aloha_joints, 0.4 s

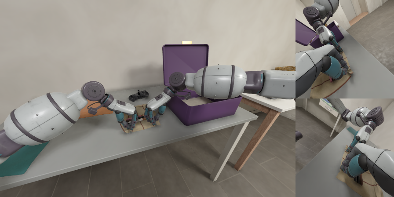R joints -38 123 71 101 133 -56 -63, 716 -187 825, 0 9 -100, -2 100 9, 0, tips 16 56 150, 31 59 153, 5 67 156. L joints 107 33 -64 101 93 -70 -27, 715 -50 823, 0 -8 -100, -2 100 -8, 0, tips 20 -54 151, 30 -66 154, 6 -61 152. Torso joints 241. Base. Head -16 28. Camera 278 -25 1215, 85 -24 -47, -28 -96 0
[1.873, 0.569, -1.111, 1.769, 1.630, -1.223, -0.473, 0.00, 0.020, -0.054, 0.151, 0.030, -0.066, 0.154, 0.006, -0.061, 0.152, -0.670, 2.154, 1.231, 1.764, 2.322, -0.971, -1.101, 0.00, 0.016, 0.056, 0.150, 0.031, 0.059, 0.153, 0.005, 0.067, 0.156, 0.241, 0.000, 0.000, 0.000, -0.281, 0.485]

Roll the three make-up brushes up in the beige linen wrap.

[1.873, 0.569, -1.111, 1.769, 1.630, -1.223, -0.473, 0.00, 0.024, -0.072, 0.143, 0.029, -0.050, 0.147, 0.007, -0.059, 0.151, -0.662, 2.155, 1.234, 1.761, 2.326, -0.979, -1.098, 0.03, 0.020, 0.041, 0.154, 0.031, 0.074, 0.156, 0.004, 0.077, 0.156, 0.241, 0.000, 0.000, 0.000, -0.281, 0.485]
